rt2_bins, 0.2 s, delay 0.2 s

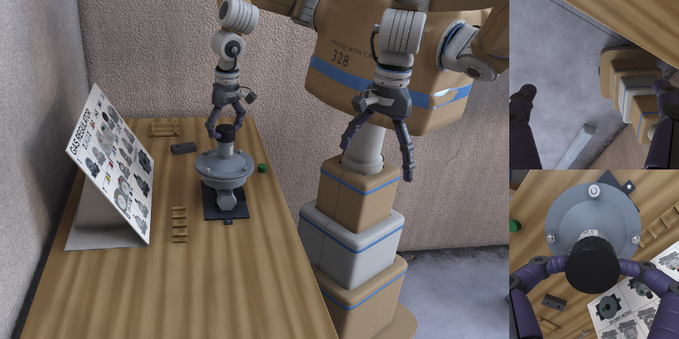R 428 -139 200, 0 0 -100, 97 23 0, 43, tips 0 -31 133, 0 28 131. L 398 295 320, 0 0 -100, 0 -100 0, 126, tips 0 75 146, 0 -74 147. Base. Camera 1068 724 714, -57 -66 -49, -77 63 5

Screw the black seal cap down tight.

0 128 129 128 128 128 128 198 128 128 128 128 128 128 128 128 128 128 128 128 0 128 128 128 128 128 128 128 128 128
